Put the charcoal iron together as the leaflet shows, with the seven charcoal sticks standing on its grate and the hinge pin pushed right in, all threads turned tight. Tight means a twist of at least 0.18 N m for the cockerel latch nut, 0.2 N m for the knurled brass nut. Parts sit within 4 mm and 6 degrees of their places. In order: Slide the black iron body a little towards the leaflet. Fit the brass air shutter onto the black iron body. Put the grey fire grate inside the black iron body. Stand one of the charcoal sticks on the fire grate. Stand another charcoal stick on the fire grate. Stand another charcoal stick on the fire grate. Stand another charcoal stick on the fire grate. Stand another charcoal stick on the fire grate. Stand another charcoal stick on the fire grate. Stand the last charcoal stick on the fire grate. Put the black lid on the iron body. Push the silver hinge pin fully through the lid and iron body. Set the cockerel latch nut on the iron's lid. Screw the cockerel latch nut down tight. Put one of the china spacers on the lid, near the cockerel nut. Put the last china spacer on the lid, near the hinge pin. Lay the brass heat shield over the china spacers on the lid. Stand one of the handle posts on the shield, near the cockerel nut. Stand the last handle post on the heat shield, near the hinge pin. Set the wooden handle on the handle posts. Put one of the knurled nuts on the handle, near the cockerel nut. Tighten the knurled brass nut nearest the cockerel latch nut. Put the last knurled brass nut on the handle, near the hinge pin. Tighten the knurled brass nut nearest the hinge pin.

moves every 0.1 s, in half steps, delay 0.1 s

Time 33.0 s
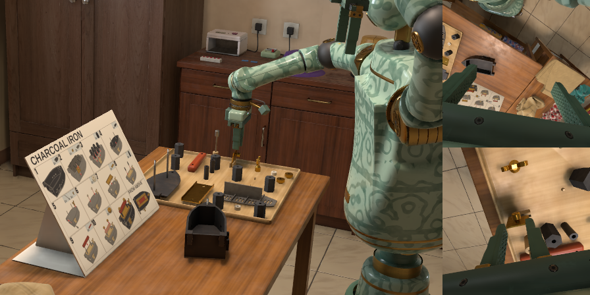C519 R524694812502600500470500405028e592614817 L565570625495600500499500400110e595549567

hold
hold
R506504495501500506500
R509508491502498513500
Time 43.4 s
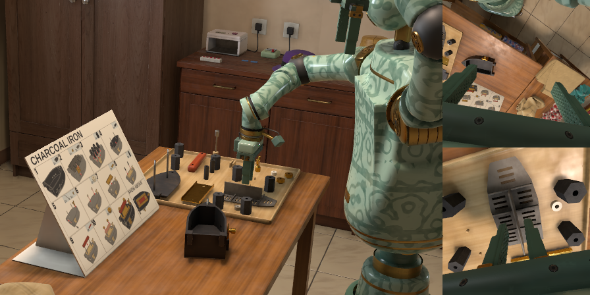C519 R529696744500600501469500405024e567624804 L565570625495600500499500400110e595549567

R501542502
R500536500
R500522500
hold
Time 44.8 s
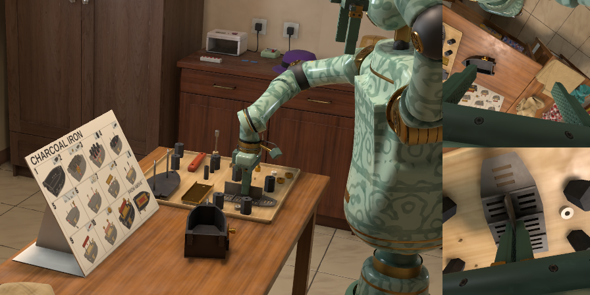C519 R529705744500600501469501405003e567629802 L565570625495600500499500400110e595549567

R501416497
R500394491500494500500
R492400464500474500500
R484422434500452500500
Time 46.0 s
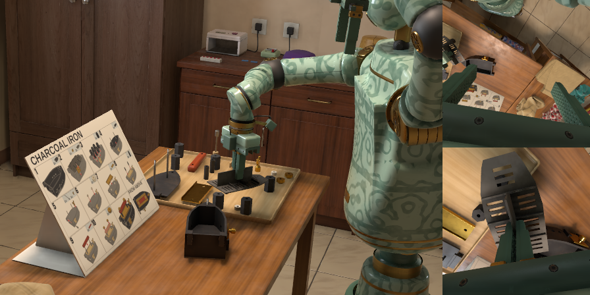C519 R520679706500600501562500422003e543623775 L565570625495600500499500400110e595549567

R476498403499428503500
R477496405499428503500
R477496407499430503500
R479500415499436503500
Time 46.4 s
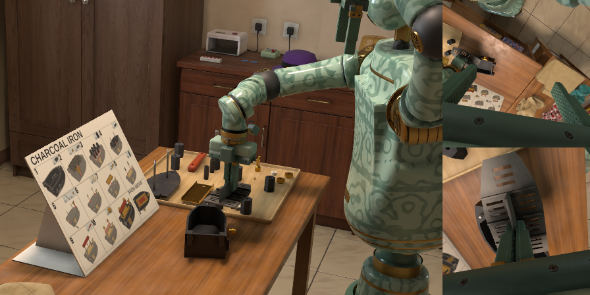C519 R515679685500600500594500465003e537627755 L565570625495600500499500400110e595549567

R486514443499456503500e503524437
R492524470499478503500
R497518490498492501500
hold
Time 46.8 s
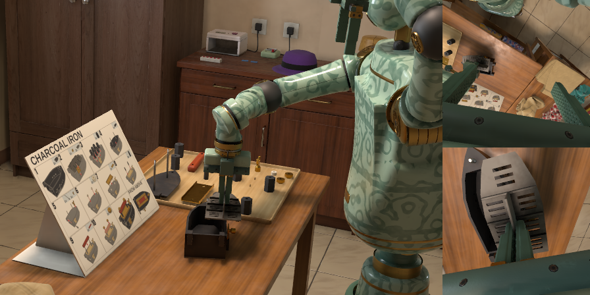C519 R512682672500600500600500498003e537631741 L565570625495600500499500400110e595549567

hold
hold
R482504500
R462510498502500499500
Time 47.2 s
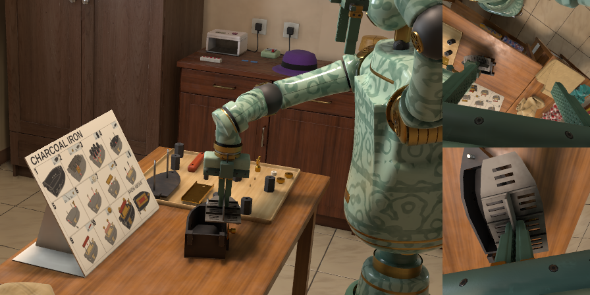C519 R512683672500600499600500499003e537632741 L565570625495600500499500400110e595549567

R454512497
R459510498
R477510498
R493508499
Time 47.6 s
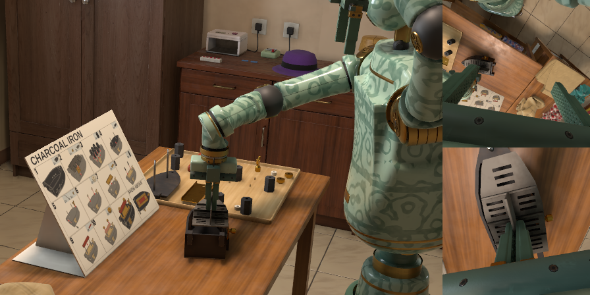C519 R503686671501600500600499499003e538632735 L565570625495600500499500400110e595549567

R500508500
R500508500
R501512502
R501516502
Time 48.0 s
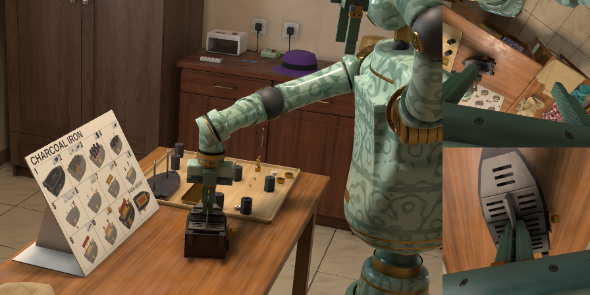C519 R502688671500600500600500499003e538633734 L565570625495600500499500400110e595549567

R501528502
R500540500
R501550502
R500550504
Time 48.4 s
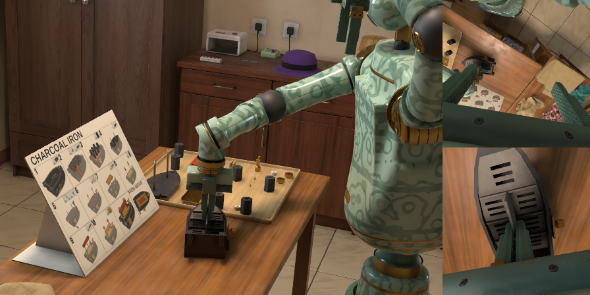C519 R502694670500600501600500499002e539636733 L565570625495600500499500400110e595549567

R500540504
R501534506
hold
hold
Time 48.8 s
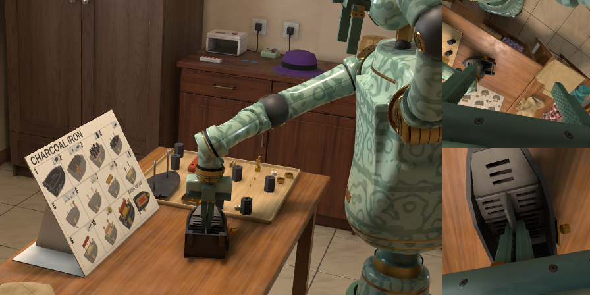C519 R502698670500600500600500499003e541637731 L566570625494600500499500400110e595549567

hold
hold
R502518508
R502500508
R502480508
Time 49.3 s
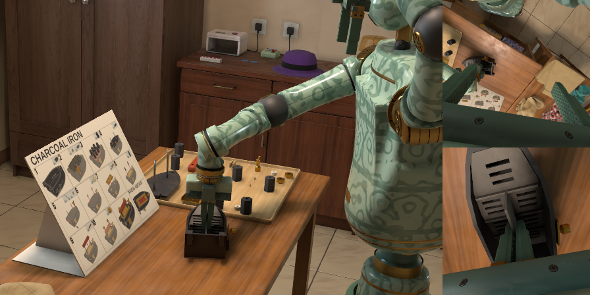C519 R502698670501600500600499499003e540638732 L565570625495600500499500400110e595549567

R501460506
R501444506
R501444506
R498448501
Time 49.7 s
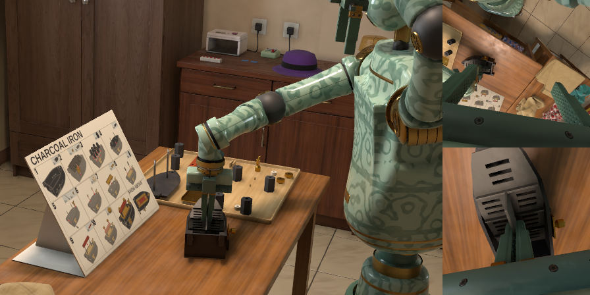C519 R502692671500600499600500499003e539635734 L565570625495600500499500400110e595549567

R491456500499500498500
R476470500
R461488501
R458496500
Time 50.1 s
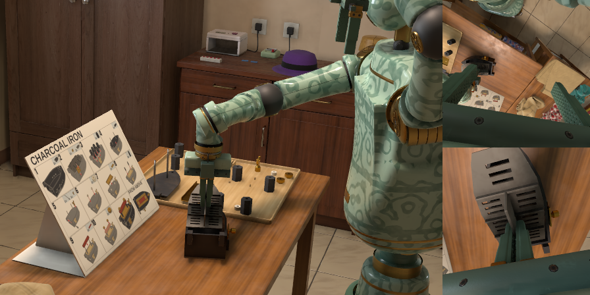C519 R500683671501600499600499499003e537630734 L565570625495600500499500400110e595549567

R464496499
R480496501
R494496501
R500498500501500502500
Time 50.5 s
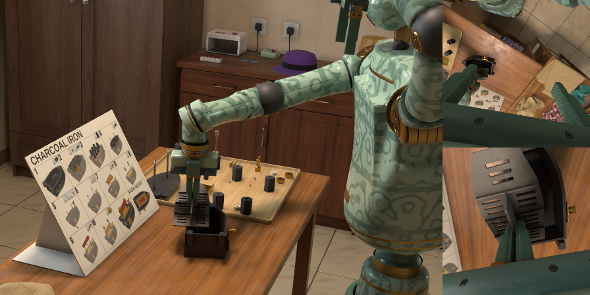C519 R493683671502600499600498499003e537628729 L565570625495600500499500400110e595549567

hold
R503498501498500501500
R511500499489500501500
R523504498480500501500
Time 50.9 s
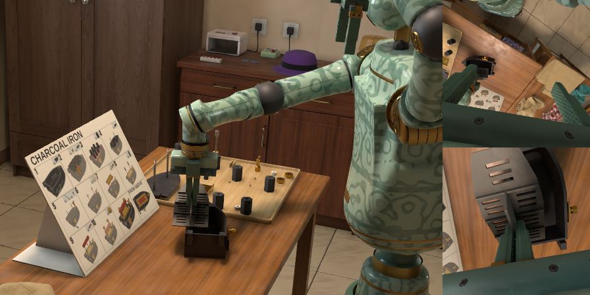C519 R492683671501600499600499499003e537628729 L565570625495600500499500400110e595549567

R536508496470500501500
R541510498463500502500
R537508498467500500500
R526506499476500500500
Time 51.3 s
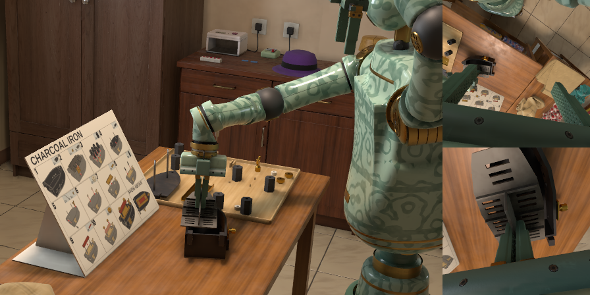C519 R499685670499598479600501499003e539637743 L565570625495600500499500400110e595549567

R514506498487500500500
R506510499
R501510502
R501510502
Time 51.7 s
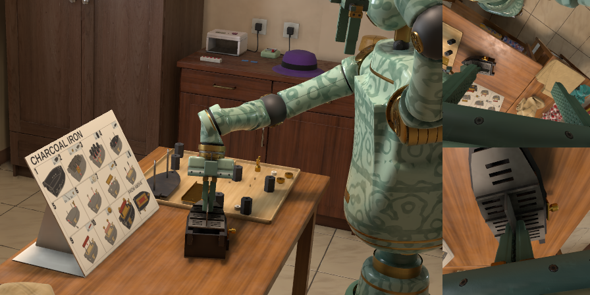C519 R502687670499594467600500499003e542642749 L565570625495600500499500400110e595549567

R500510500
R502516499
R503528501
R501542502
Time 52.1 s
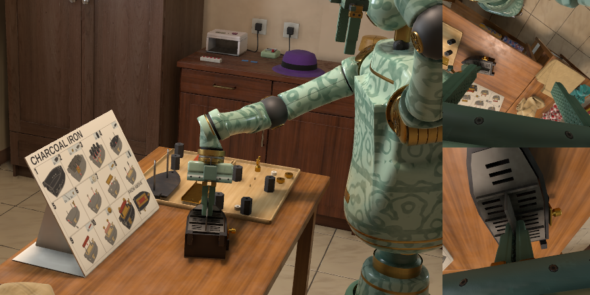C519 R502690670499595467600500499003e543643748 L565570625495600500499500400110e595549567

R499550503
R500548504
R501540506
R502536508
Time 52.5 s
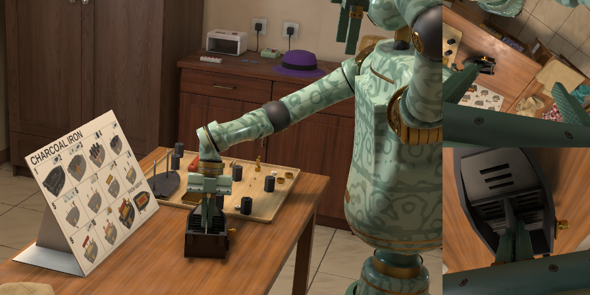C519 R502698669500595468600500499002e545646746 L565570625495600500499500400110e595549567

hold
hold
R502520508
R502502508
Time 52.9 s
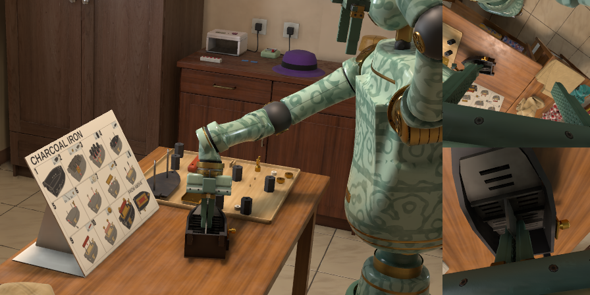C519 R502698669500594466600499499003e545647746 L565570625495600500499500400110e595549567

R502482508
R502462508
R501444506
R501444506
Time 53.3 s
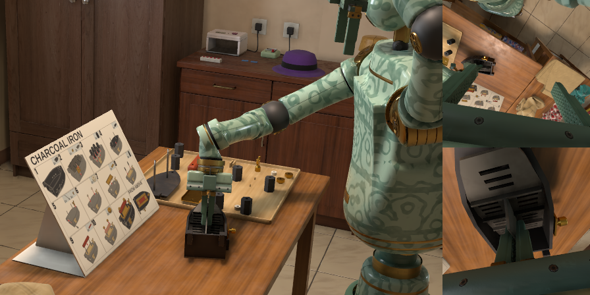C519 R502695669500594466600500499003e544646748 L564570625495600500499500400110e595549567

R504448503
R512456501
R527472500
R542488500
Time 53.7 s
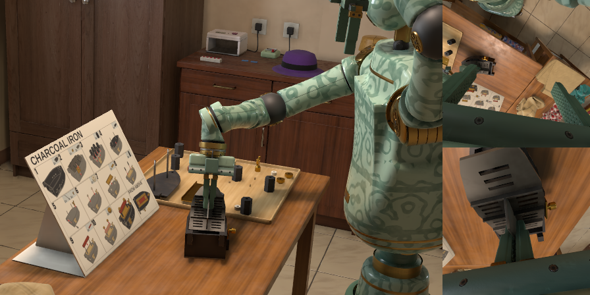C519 R503684670499595467600501499003e542641750 L565570625495600500499500400110e595549567

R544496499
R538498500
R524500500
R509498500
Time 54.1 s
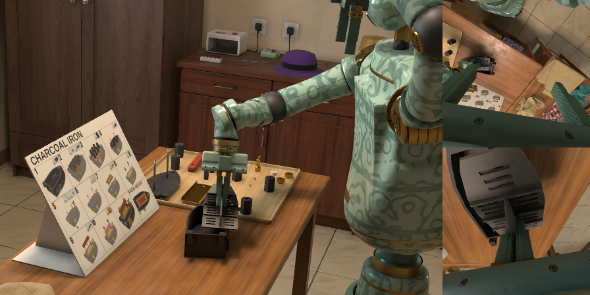C519 R511683670499594467600501499003e543642753 L565570625495600500499500400110e595549567

hold
R500496500499500498500
hold
R501498502
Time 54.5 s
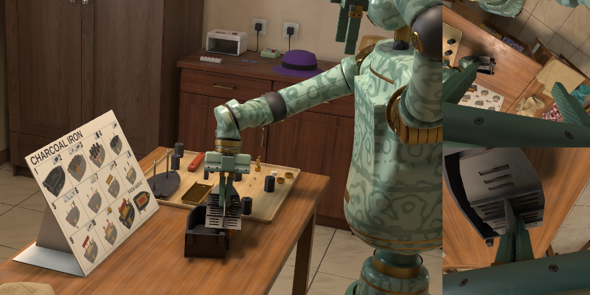C519 R512683670500594467600500499003e543642754 L565570625495600500499500400110e595549567

R498498501
R489500501489500501500
R479502499479500501500
R469508499468500502500
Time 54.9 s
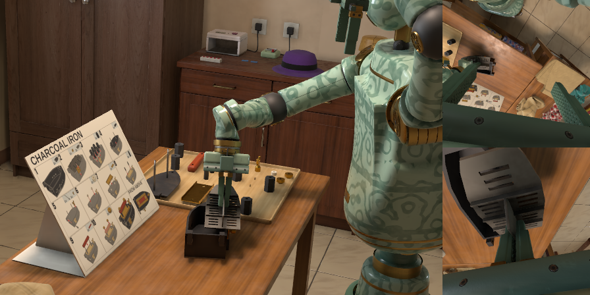C519 R511683670500593464600499499003e544643754 L565570625495600500499500400110e595549567

R462508498461500501500
R465506501465500501500
R472504502477500502500
R487506502487500502500
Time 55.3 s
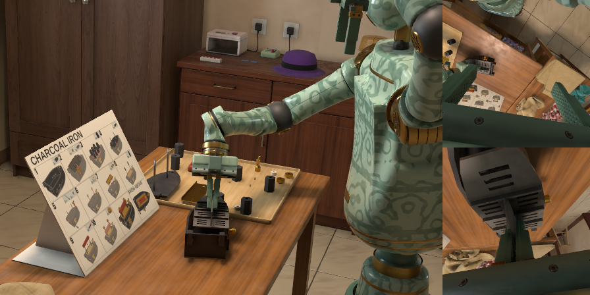C519 R504685669500582442600499499003e549650758 L565570625495600500499500400110e595549567

R497510499
R500510500
R502508499
R503512501
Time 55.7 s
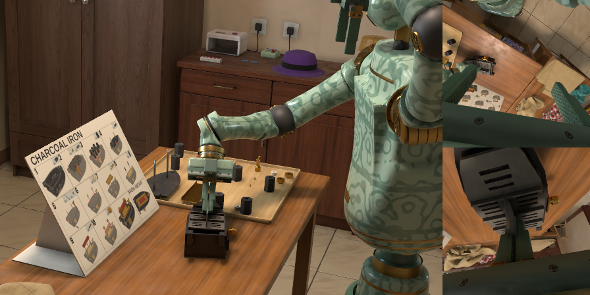C519 R502688669500578438600500500003e551652758 L565570625495600500499500400110e595549567

R501518502
R501530502e514518491
R501542502
R499552503
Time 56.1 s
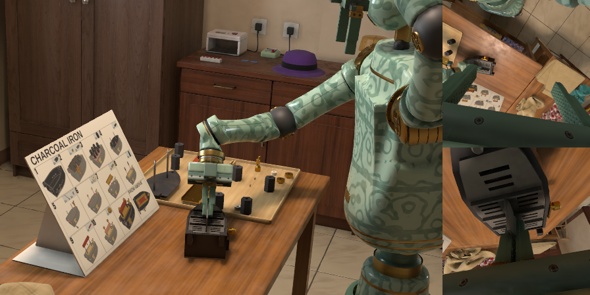C519 R503691669500579439600499499003e552654756 L565570625495600500499500400110e595549567

R501554506
R500542509
R501538511
R501540511
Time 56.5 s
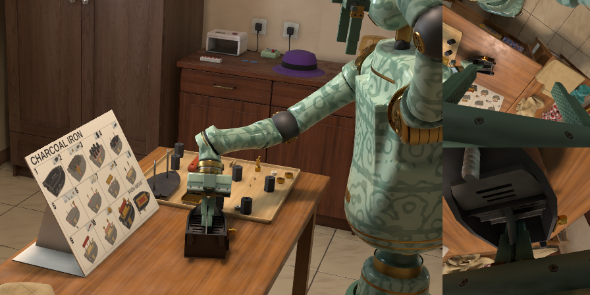C519 R503697668501579439600499500003e553655754 L566570625495600500499500400110e595549567

hold
hold
hold
R502522514
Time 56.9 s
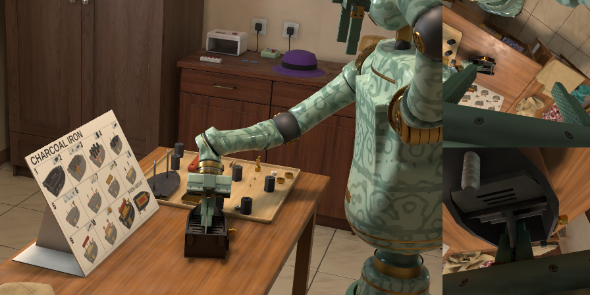C519 R502697668500577436600499499003e554657754 L566570625495600500499500400110e595549567

R502504514
R503484516505500502500
R501464517
R499446512
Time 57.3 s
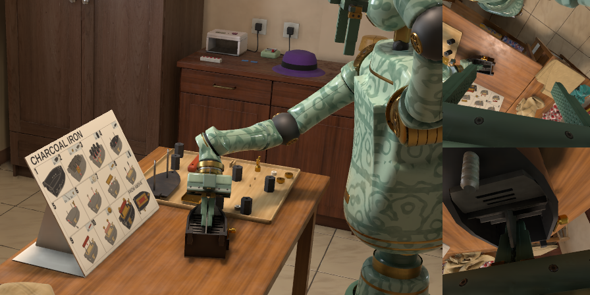C519 R503697669500578437600499499003e554657756 L564570625495600500499500400110e595549567

R494450510
R476468505
R457486503
R448492503
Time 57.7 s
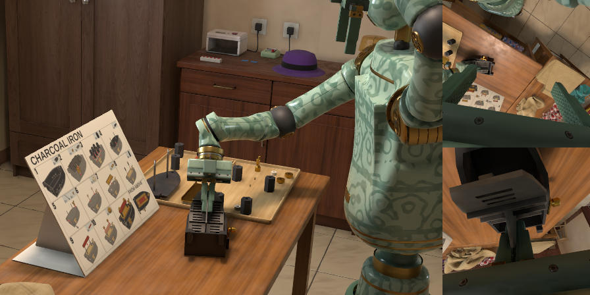C519 R501688671501579439600498500003e551652757 L565570625495600500499500400110e595549567

R455496504
R473494504
hold
hold
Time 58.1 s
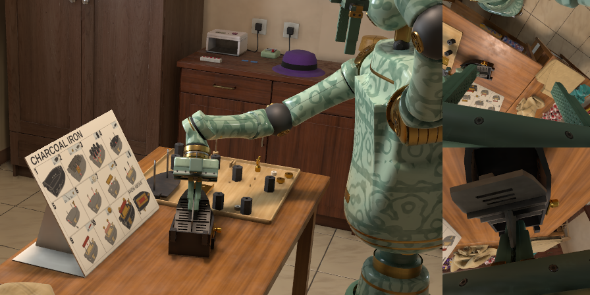C519 R494688671501579438600499499003e548649753 L565570625495600500499500400110e595549567

R496494502500510504500
R498490501501516506500
R498486501500512504500
R498482501499506503500
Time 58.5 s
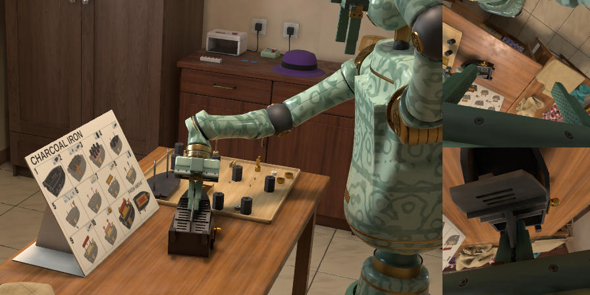C519 R494688670496579439600500494003e549650754 L565570625495600500499500400110e595549567

R498478501
R497474499
R500478500
R506482499
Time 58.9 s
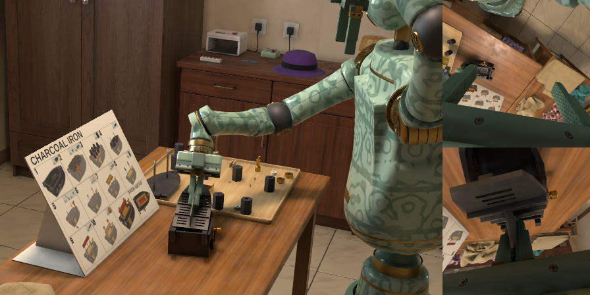C519 R493684670494579439600501491003e548649755 L565570625495600500499500400110e595549567

R513490498
R514496498
R510500497
R504498500
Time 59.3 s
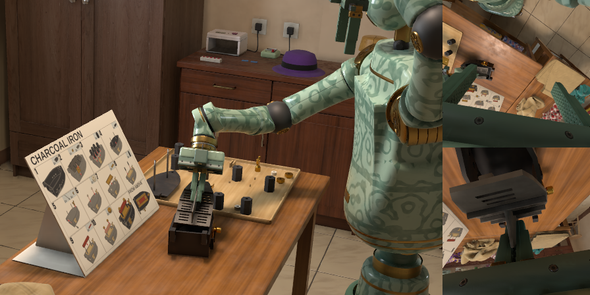C519 R495682670493579439600502491003e548649756 L565570625495600500499500400110e595549567

hold
hold
R504504500502500499500
R509510500504500500500
R507510501513500498500
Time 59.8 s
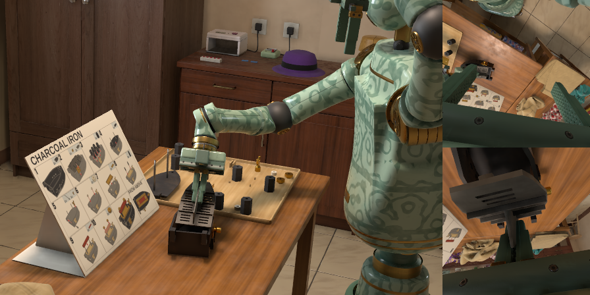C519 R496682670493579439600501491003e548649756 L565570625495600500499500400110e595549567

R504510503521500499500
R502516504530498497500
R503520507537498498500
R503522507541498498500
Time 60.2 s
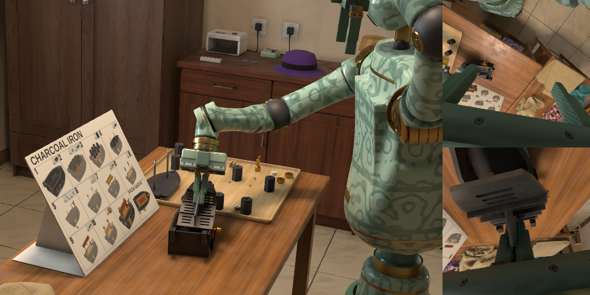C519 R496683670494585448600501491002e546646754 L565570625495600500499500400110e595549567

R503524507543498497500
R503524505541498498500
R503526505542500500500
R503528505542500500500
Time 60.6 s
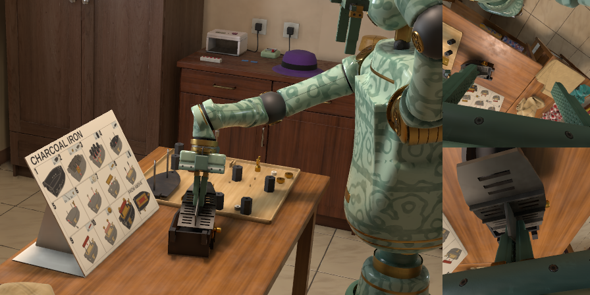C519 R497684671498595469600500492003e541639746 L565570625495600500499500400110e595549567

R500526504540500501500
R500526504536500501500
R500520504529500501500
hold
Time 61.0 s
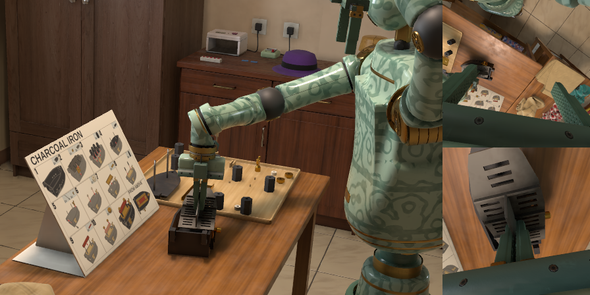C519 R497687671500600492600500493003e538634736 L565570625495600500499500400110e595549567

R501510502511502504500
hold
hold
R498504501500500504500
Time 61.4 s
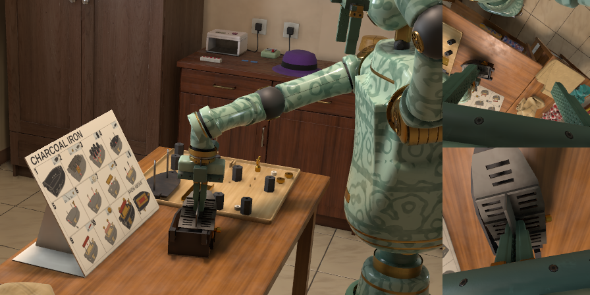C519 R497687672500600498600500493003e538632733 L565570625495600500499500400110e595549567

R496496502493500503500
R494492501484502503500
R493488499477500502500
R493490499472500502500
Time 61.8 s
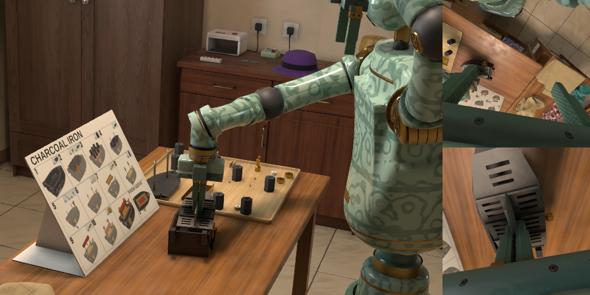C519 R496687671498600492600501492003e538634736 L565570625495600500499500400110e595549567

R490492498470500503500
R491496500471500505500
R493498499476500505500
R496498500483500501500
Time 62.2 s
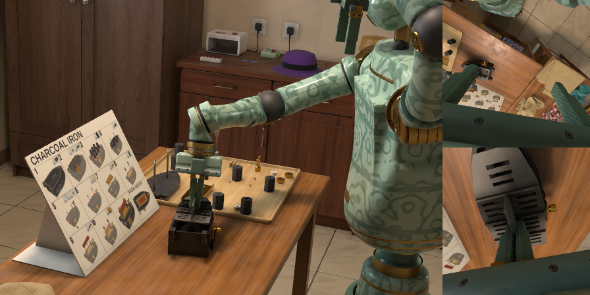C519 R494686671496596471600502492003e540639745 L565570625495600500499500400110e595549567

R498498501491500500500
R498498501496500500500
hold
hold
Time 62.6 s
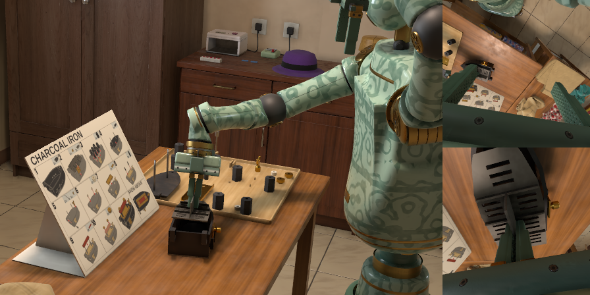C519 R493686671495593463600502492003e542641747 L565570625495600500499500400110e595549567

hold
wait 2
R504496500
hold
R503498501
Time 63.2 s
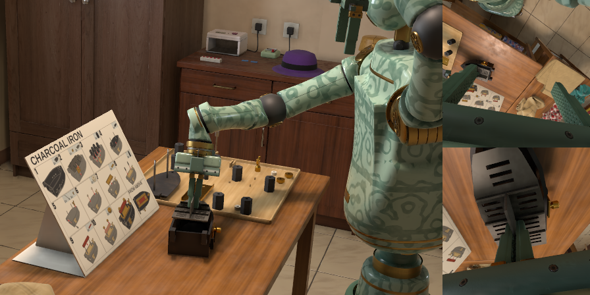C519 R493686671495593463600502492003e542641748 L565570625495600500499500400110e595549567

hold
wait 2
R502500499499500498500
R504502498
R504504498501498497500
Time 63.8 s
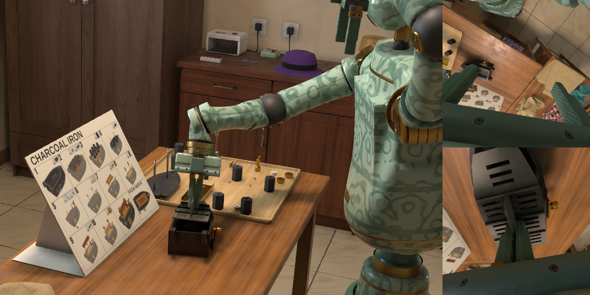C519 R494686671496593463600501492003e542642747 L565570625495600500499500400110e595549567

R502508499
R500508500500500500500
R501508502
R501506502
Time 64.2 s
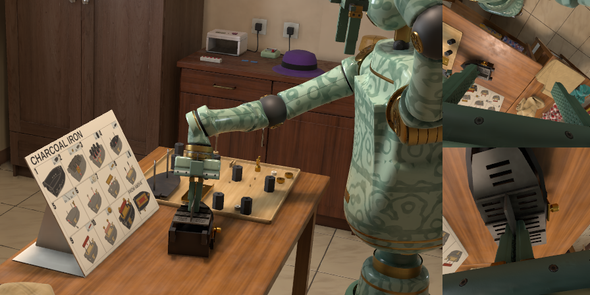C519 R494688670497593463600500493003e542642746 L565570625495600500499500400110e595549567

R501506502
R501506502
R502508504
R502508504
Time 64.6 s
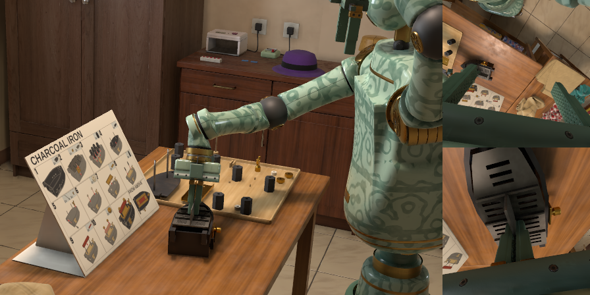C519 R494690671497593463600500492003e543643746 L565570625495600500499500400110e595549567

R502506504
R501506502
R501508502
R501508502
